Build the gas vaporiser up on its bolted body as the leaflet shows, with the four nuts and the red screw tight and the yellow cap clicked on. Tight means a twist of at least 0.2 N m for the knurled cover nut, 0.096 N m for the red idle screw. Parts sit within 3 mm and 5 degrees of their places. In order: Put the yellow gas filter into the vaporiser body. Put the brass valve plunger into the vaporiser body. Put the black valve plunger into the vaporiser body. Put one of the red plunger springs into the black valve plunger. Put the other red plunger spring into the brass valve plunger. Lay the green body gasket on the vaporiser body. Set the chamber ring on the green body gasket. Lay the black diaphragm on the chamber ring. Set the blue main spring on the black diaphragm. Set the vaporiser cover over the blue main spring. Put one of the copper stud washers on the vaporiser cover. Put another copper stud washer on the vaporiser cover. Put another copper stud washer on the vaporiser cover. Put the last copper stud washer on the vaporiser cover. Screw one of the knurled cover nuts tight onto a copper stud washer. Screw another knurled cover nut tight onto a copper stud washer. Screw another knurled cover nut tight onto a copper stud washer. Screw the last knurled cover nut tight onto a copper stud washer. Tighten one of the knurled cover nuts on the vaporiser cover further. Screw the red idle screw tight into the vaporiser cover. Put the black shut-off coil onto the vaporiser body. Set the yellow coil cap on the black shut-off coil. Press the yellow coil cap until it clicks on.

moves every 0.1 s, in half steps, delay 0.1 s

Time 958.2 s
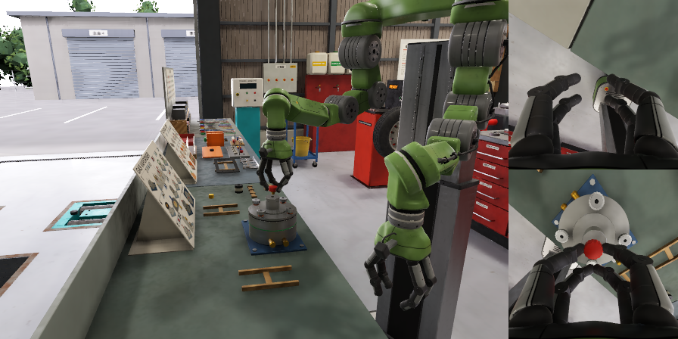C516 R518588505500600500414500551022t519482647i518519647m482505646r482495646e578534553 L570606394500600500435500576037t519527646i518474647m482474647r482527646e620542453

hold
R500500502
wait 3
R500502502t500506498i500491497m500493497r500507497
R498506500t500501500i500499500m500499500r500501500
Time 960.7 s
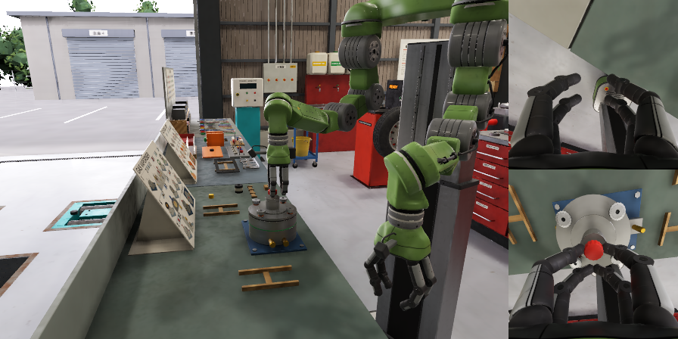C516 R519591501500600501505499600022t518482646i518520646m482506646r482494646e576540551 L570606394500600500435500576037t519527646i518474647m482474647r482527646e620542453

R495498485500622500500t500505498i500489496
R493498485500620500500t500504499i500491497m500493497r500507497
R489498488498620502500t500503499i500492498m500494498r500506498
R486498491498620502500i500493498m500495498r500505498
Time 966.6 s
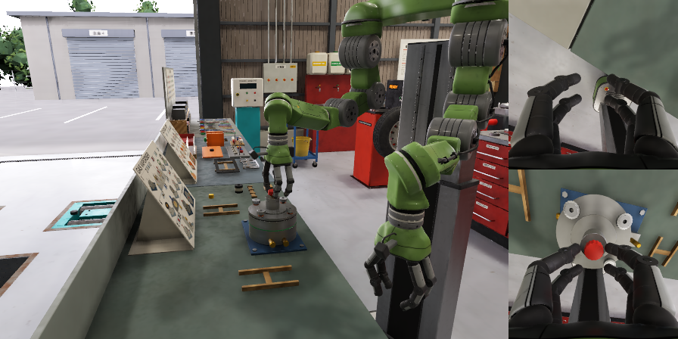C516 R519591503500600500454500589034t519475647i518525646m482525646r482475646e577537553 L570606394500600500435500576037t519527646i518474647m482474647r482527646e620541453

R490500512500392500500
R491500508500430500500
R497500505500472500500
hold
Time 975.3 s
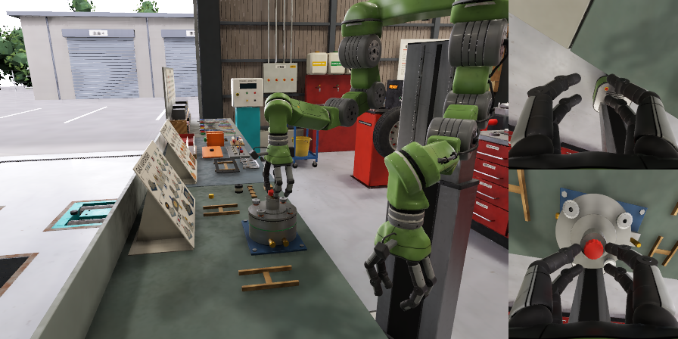C516 R519591503500600500454500589034t518475647i518525647m482525647r482475647e577536553 L570606394500600500435500576037t519527646i518474647m482474647r482527646e620541453

R490498512500408500500e494498501
R495498507500452500500
hold
hold
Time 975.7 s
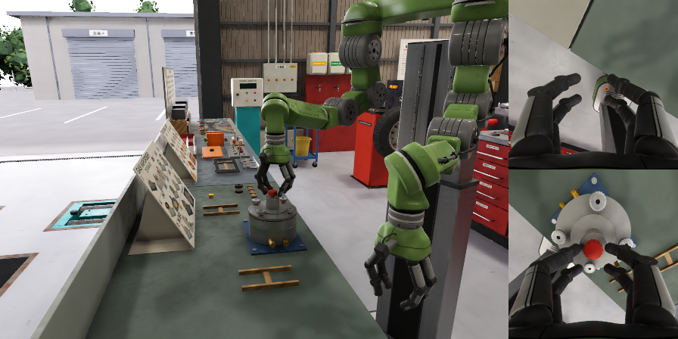C516 R517591505500600500411500545034t518475647i518525647m482525647r482475647e577536553 L570606394500600500435500576037t519527646i518474647m482474647r482527646e620541453

hold
R502500502500502500500t500505500i500495500m500495500r500505500
R502500502500504500500
R500498502500506500500t500505500i500495500m500495500r500505500
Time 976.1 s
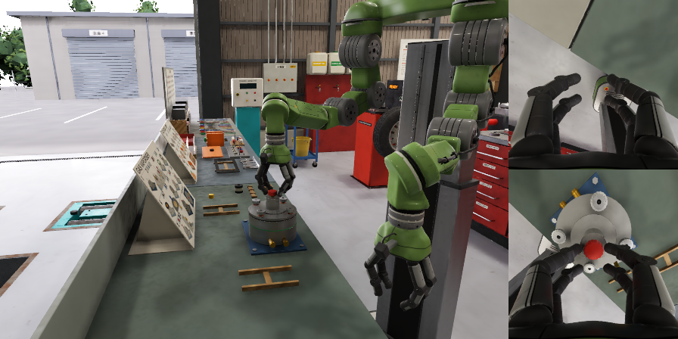C516 R517591505500600500411500545029t518478647i518523647m482523647r482477647e577536553 L570606394500600500435500576037t519527646i518474647m482474647r482527646e620541453

R500498502500506500500t500505500i500499500m500495500r500505500
R502498502500506500500t500501500m500495500r500505500
R504498501498512500500t500512495i500482493m500484494r500515494
R507498496498550500500t500523489i500466484m500471485r500529485
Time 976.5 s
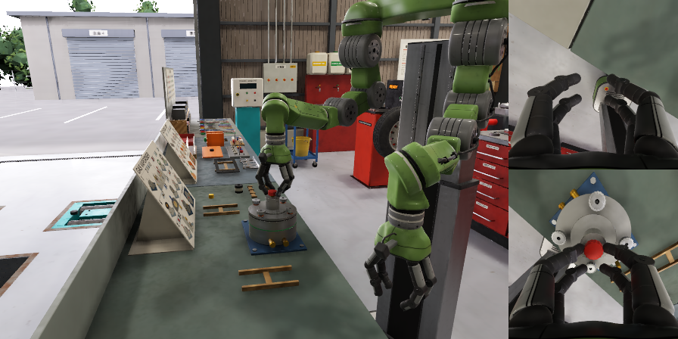C516 R517591504500600501413500549025t518481647i518521647m482516646r482484646e577536553 L570606394500600500435500576037t519527646i518474647m482474647r482527646e620541453

R511500492500594500500t500526487i500462480m500470482r500530482
R512498487500618500500t500523489i500466483m500482490r500518490
R509498486500622500500t500520490i500469485m500485492r500515492
R507498484500622500500t500519491i500471486m500487493r500513493
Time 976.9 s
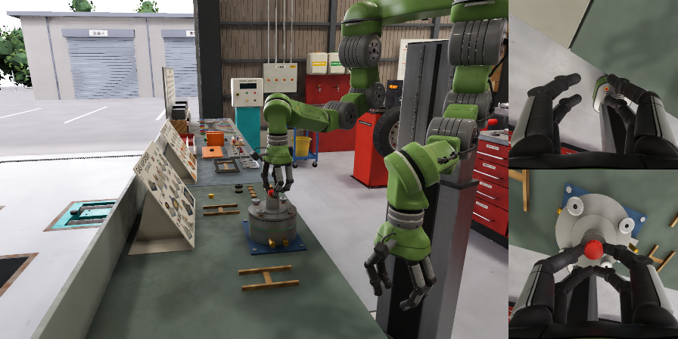C516 R519591502500600500461500592021t518483646i518519646m482505641r482495641e577539552 L570606394500600500435500576037t519527646i518474647m482474647r482527646e620541453

R503498483500622500500t500518492i500472487m500488494r500512494
R499498484500622500500i500473488r500511494
R497498484500622500500m500489494
R493498485500622500500
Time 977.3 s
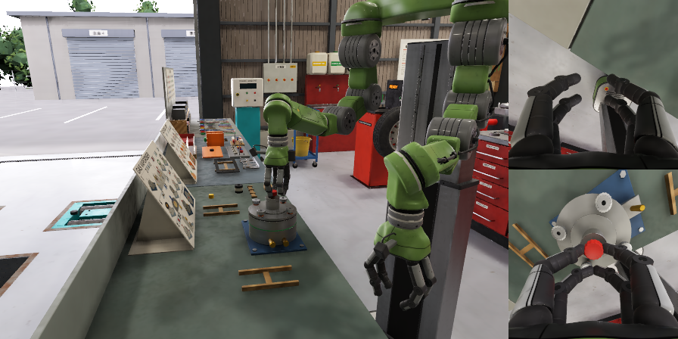C516 R519591499500600500545499589021t518482646i518519646m482505642r482494641e575543550 L570606394500600500435500576037t519527646i518474647m482474647r482527646e620541453

R489498488500624500500
R486498493500622502500
R487498494500622502500t500517493i500474489r500510495
R485498497500622500500
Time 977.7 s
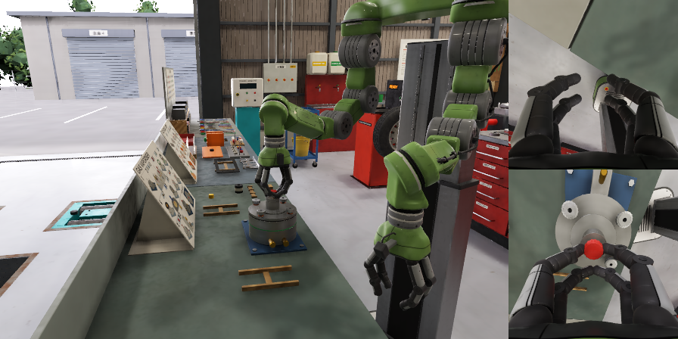C516 R516591497500600501597500523021t518482646i518519646m482505642r482494641e572546547 L570606394500600500435500576037t519527646i518474647m482474647r482527646e620541453

R484498501498622500500
R485498505498622500500
R485498509500622500500i500475489m500490495
R488498513500622500500
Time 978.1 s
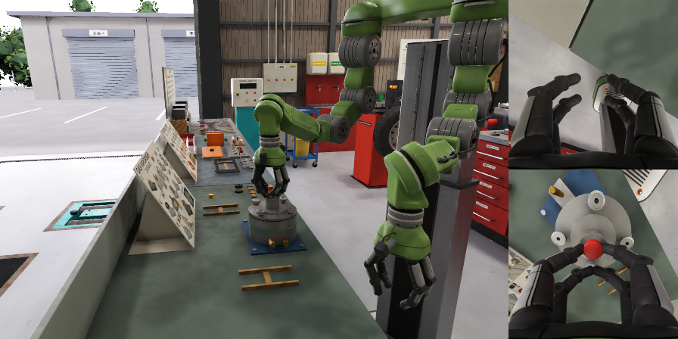C516 R512591498500600500581500441021t518482646i518519646m482505642r482494641e569550546 L570606394500600500435500576037t519527646i518474647m482474647r482527646e620541453

R491498514500624500500
R495498515500622500500i500476489e497506505
R497498517500622500500r500509496e502498508
R502498518500622500500e506496509
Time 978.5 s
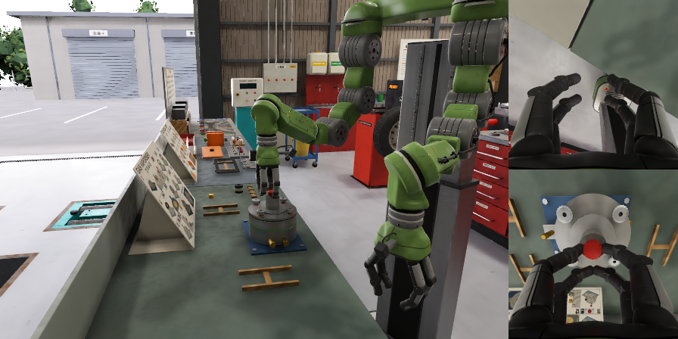C516 R511591501500600500507500400021t518481646i518518646m482505642r482494641e568553546 L570606394500600500435500576037t519527646i518474647m482474647r482527646e620541453

R505498517500622500500e508500511
R509498516500624500500e510498510
R513498514500624500500e513498512
R515498511500622502500e512500510
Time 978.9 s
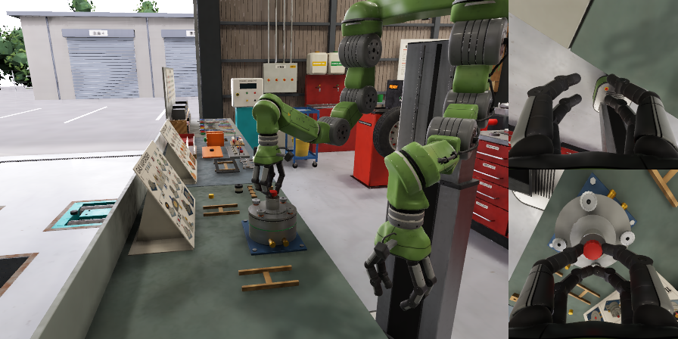C516 R512591504500600500428500431021t518481646i518518646m482505642r482494642e570552549 L570606394500600500435500576037t519527646i518474647m482474647r482527646e620541453

R518498509500622502500e512506508
R519498504500622500500
R519498502500616500500
R513498502500574500500
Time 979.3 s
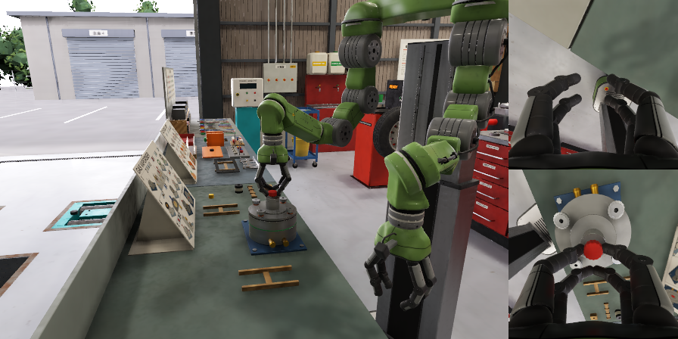C516 R516591505500600500400500510021t518482646i518519646m482505642r482494642e573554550 L570606394500600500435500576037t519527646i518474647m482474647r482527646e620541453

R506498501500530500500
hold
hold
Rt500513495i500482493m500493497r500507497
R500496502t500504498i500494498m500498499r500503499
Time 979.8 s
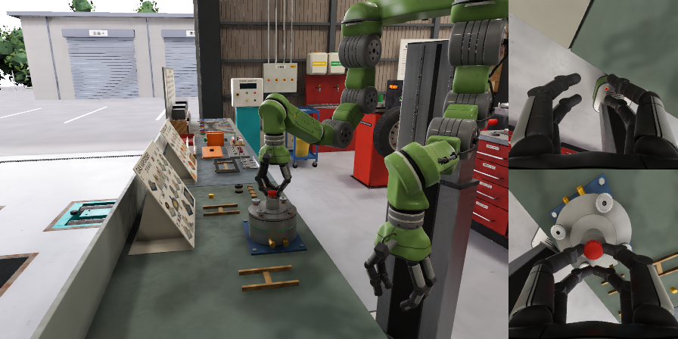C516 R517591505500600500405500532021t518482646i518519646m482505642r482494642e573555550 L570606394500600500435500576037t519527646i518474647m482474647r482527646e620541453

R500494502t500499500i500501500m500501500r500499500
R500494502500492500500t500499500i500501500r500499500
R495494503498454500500t500499500i500501500m500501500r500498500
R489498504498412500500t500498500i500502500m500502500r500498500
R484498503500390500500t500495500i500505500m500508501r500492501
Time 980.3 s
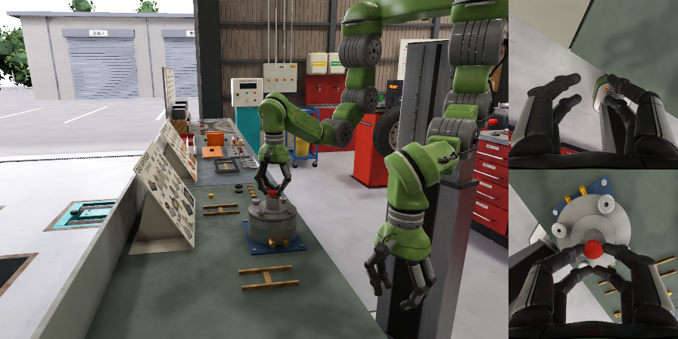C516 R516591505500600500402500520026t518480647i518521647m482507642r482492642e573554550 L570606394500600500435500576037t519527646i518474647m482474647r482527646e620541453

R484500499500384500500t500495500m500513503r500488503
R485500495500384500500t500498500i500502500m500513503r500488503
R488500492500384500500m500510503r500491503
R491500487500384500500r500494502
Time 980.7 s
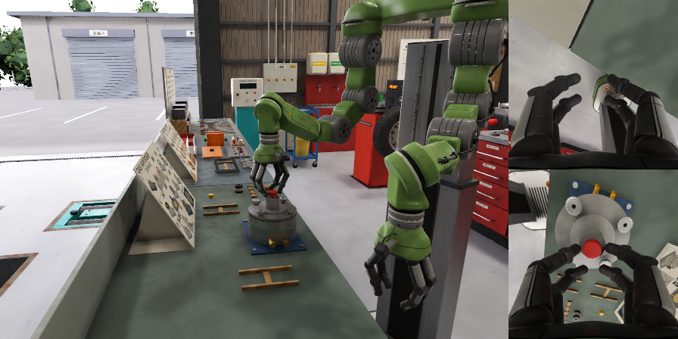C516 R512591504500600500418500443035t518475647i518525647m482519645r482481645e571551549 L570606394500600500435500576037t519527646i518474647m482474647r482527646e620541453

R493498487498384500500m500503501
R497498486498384500500
R499498486500384500500m500501500r500499500
R503500485500384500500e498476492
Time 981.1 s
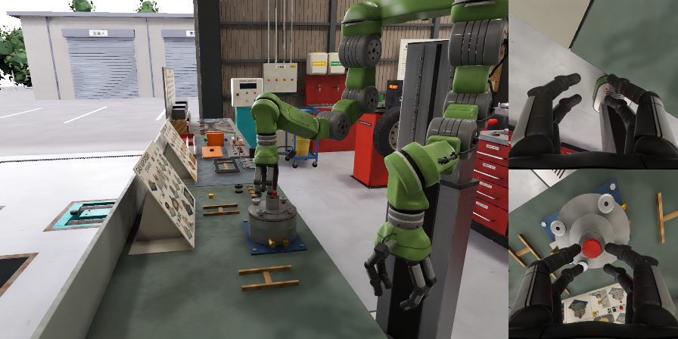C516 R511591501500600500486500401034t518475647i518525647m482524646r482476647e570547548 L570606394500600500435500576037t519527646i518474647m482474647r482527646e620541453

R507500484498384500500e501476496
R511500485498384500500
R512498489498386502500
R515498493500386500500
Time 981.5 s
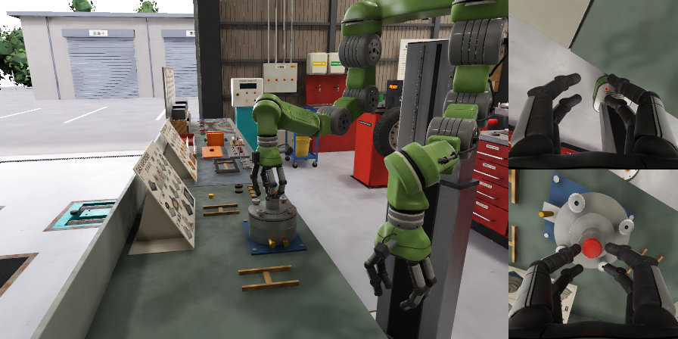C516 R512591498500600500564500423034t518475647i518525647m482525646r482475647e570543547 L570606394500600500435500576037t519527646i518474647m482474647r482527646e620541453

R518500496500384500500
R520500498500382500500
R521500502500384500500
R518498507500386500500
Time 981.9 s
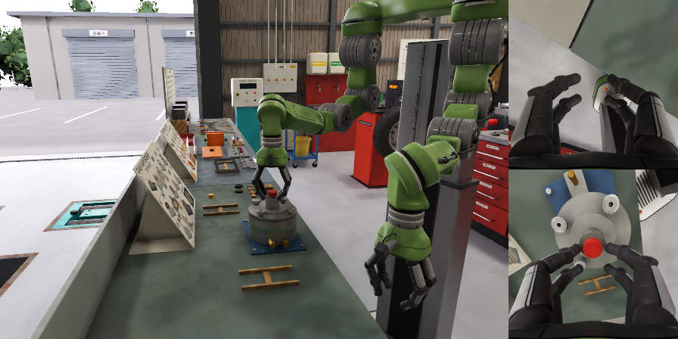C516 R515591496500600500600500495034t518475647i518525647m482525646r482475647e572540547 L570606394500600500435500576037t519527646i518474647m482474647r482527646e620541453

R518498509500384500500
R515500511500384500500e513478512
R513500516500384500500e513480512
R510500518500384500500e511492512
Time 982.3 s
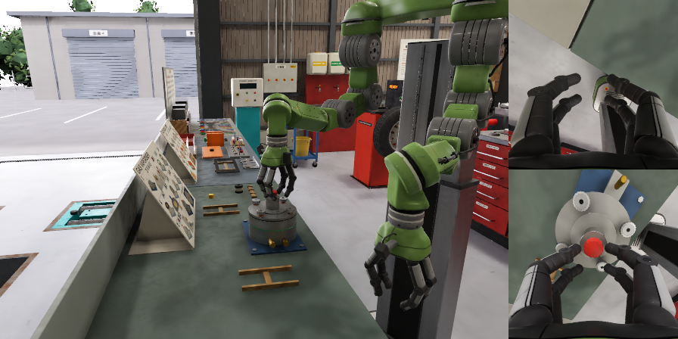C516 R518591497500600500572500570034t518475647i518525647m482525646r482475647e575536549 L570606394500600500435500576037t519527646i518474647m482474647r482527646e620541453

R508500519500384500500e508506511
R504498520500384500500e504506507
R500498518500384500500e502504508
R496500519500384500500e499502504
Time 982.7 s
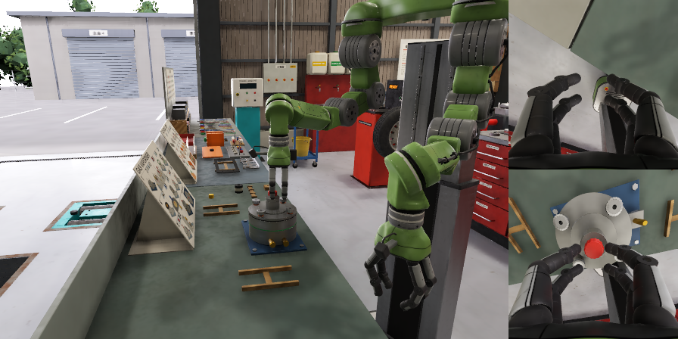C516 R520591501500600500497500600034t518475647i518525647m482525646r482475647e577536552 L570606394500600500435500576037t519527646i518474647m482474647r482527646e620541453

R493500518500384500500e496500503
R489498516500384500500e494496501
R488500513500392500500e492498500
R494500509500428500500e493500497
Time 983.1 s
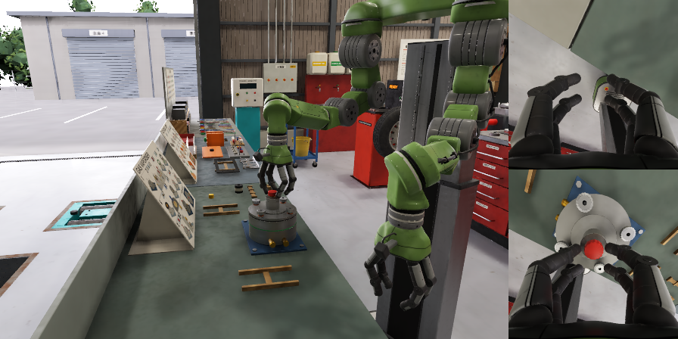C516 R518591504500600500425500566034t518475647i518525647m482525646r482475647e577536553 L570606394500600500435500576037t519527646i518474647m482474647r482527646e620541453

R499500504e496500499
Re497500496
hold
Rt500503500i500497500m500498500r500503500
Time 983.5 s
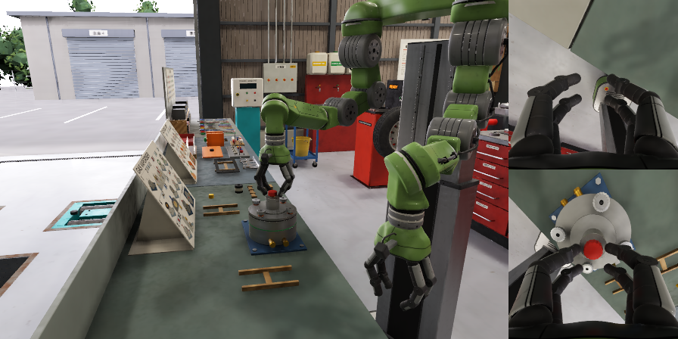C516 R517591505500600500408500539034t518475647i518525647m482525646r482475647e577536553 L570606394500600500435500576037t519527646i518474647m482474647r482527646e620541453

R502498502500502500500t500505500i500495500m500495500r500505500
R502498502500504500500t500505500i500495500r500505500
R502498502500504500500t500505500i500495500m500495500r500505500
R500500502500504500500t500505500i500499500m500495500r500505500
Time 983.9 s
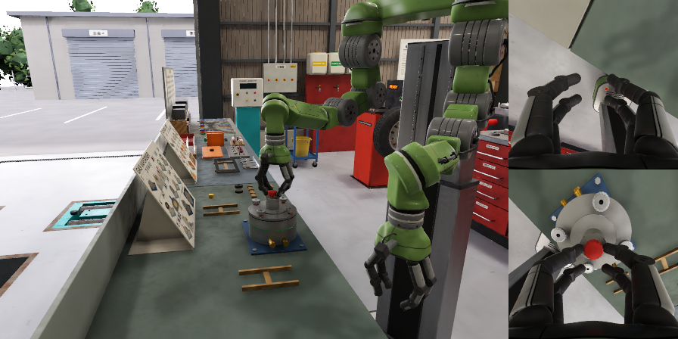C516 R517591505500600500409500541025t518480647i518521647m482520646r482480647e577536553 L570606394500600500435500576037t519527646i518474647m482474647r482527646e620541453

R502500502500506500500t501502500i500498500m500499500r500501500
R502500502500514500500t501513494i500481492m500484493r500516493
R508500498500550500500t500523488i500466483m500471484r500530484
R511498492500594500500t500524488i500464481m500471484r500529484
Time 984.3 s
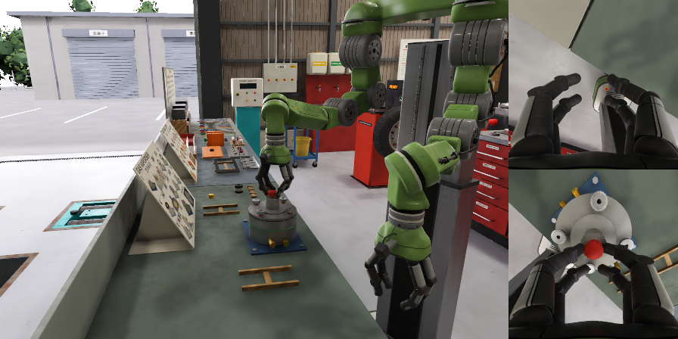C516 R517591505500600500412500548022t519482646i518520646m482509643r482491643e577536553 L571606394500600500435500576037t519527646i518474647m482474647r482527646e620541453

R512498489500616500500i500466483m500482491r500519490
R512498487500622500500t500522490i500467484m500483492r500517491
R507498484500622500500t500521490i500469485m500484492r500516492
R505498483500622500500t500520491i500470486m500485492r500515492
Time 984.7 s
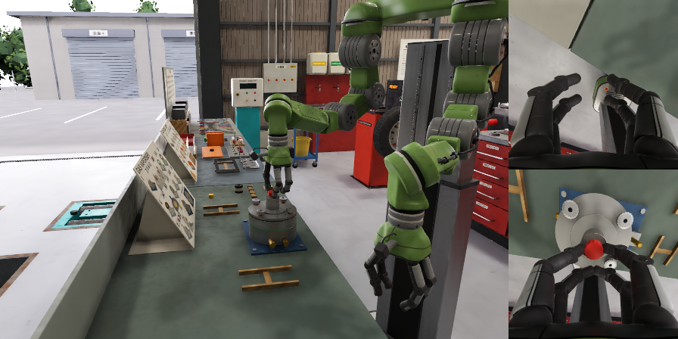C516 R519592502500600500475500597020t518483646i518519646m482505641r482495641e577540552 L570606394500600500435500576037t519527646i518474647m482474647r482527646e620541453

R501498484500622502500t500519492i500471487m500487493r500513493
R497498484500622502500i500472488m500488494r500513494
R493498485498622500500t500518492i500473488r500512494
R491498487498622500500t500518493i500474489m500489495r500511495
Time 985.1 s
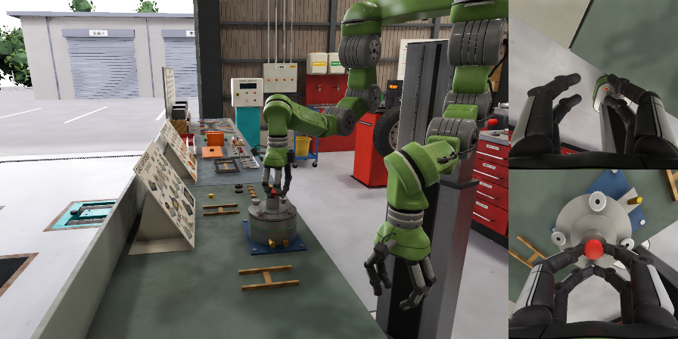C516 R518592498500600501558499582021t519483646i518520646m482506642r482495642e575544549 L570606394500600500435500576037t519527646i518474647m482474647r482527646e620541453

R488498490500624500500t500517493m500490495
R486498493500622500500i501475489r500510495
R485498497500622500500t500517493i501476490m500491496
R484498501500622500500t499516494i501477491r500509496
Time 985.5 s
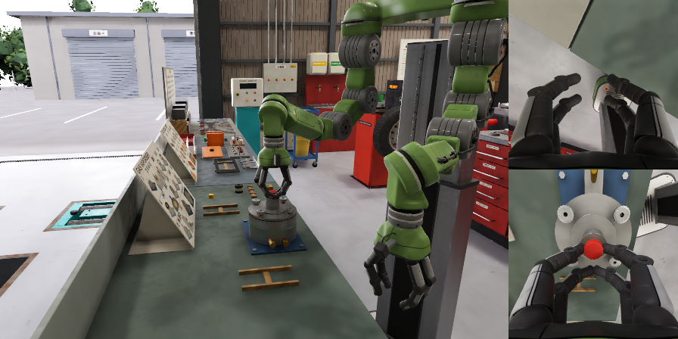C516 R515592497500600500600500498021t519482646i518519646m482506642r482495642e571548546 L570606394500600500435500576037t519527646i518474647m482474647r482527646e620541453

R485498505500622500500i501477491m500492497
R485498507500622500500i501477491r500508496
R488498511500622502500t500516494i501478492m500493497
R491498514500622502500t500515494i501480492r500507497
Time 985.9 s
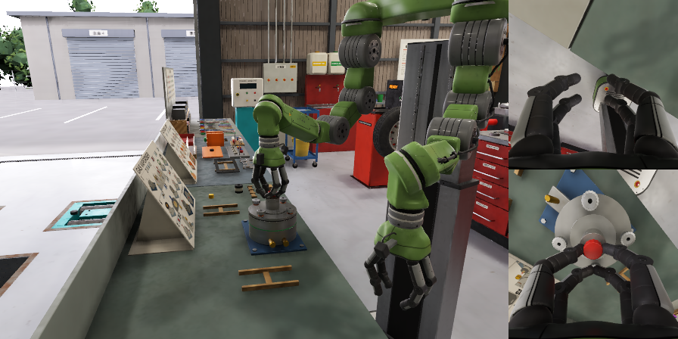C516 R512592498501600500571500429021t518482647i518519646m482506642r482494642e569551545 L571606394500600500435500576037t519527646i518474647m482474647r482527646e620541453

R493498516498622500500i501481492m500494497r500506497e497508505
R495500517498622500500t500514495i501482493m500495498r500505498e500502508
R500500518500624500500i501483494m500496498r500504498e504500509
R504498518500622500500t500514495i501483494e506500509
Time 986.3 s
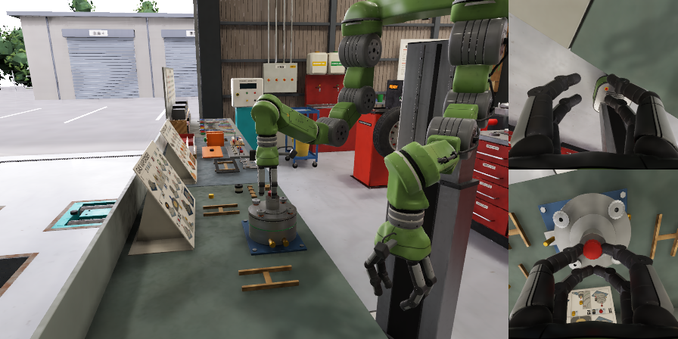C516 R511592501500600500492500400021t518481647i518518646m482506642r482494643e568553547 L571606394500600500435500576037t519527646i518474647m482474647r482527646e620541453

R507500517500622500500i501484494e510500510
R511500516500624500500i501484494m500496498e513500512
R515498513500624500500i501484494r500504498e515498511
R518500511500622500500t500513495i501485494m500497498e512504510
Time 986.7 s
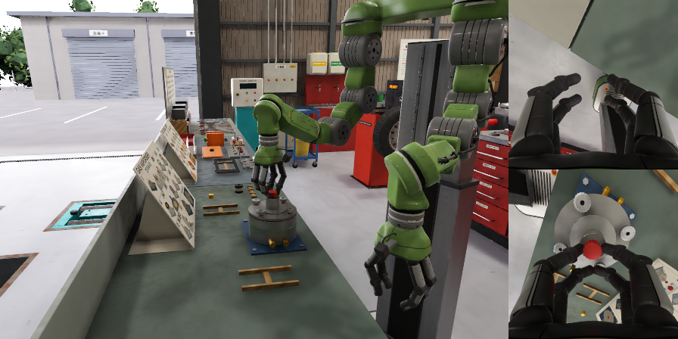C516 R513592504500600500418500442021t518481647i518518646m482506642r482494643e570553549 L570606394500600500435500576037t519527646i518474647m482474647r482527646e620541453

R520500506500622500500i501485494
R519498502500616500500i501484494
R513498502500574500500t500514495i501482493m500495498r500505498
R504500501500530500500t500515494i501480492m500493497r500507497
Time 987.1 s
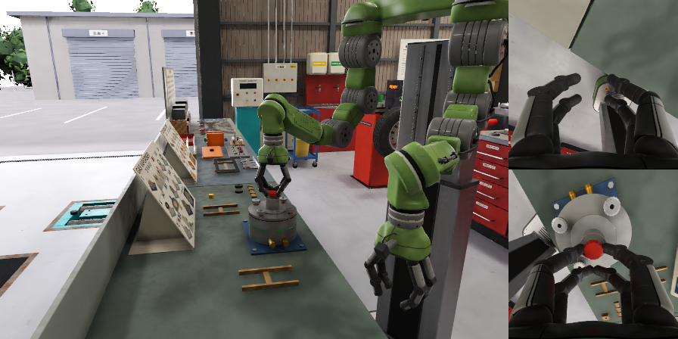C516 R516592505500600500402500521021t518482647i518519647m482507642r482494642e573555550 L570606394500600500435500576037t519527646i518474647m482474647r482527646e620541453

Ri501480492
Ri501480492
Ri501480492r500506497
Rt500511496i501485495m500495498r500505498
R500496502t500504499i500495499m500498500r500502500
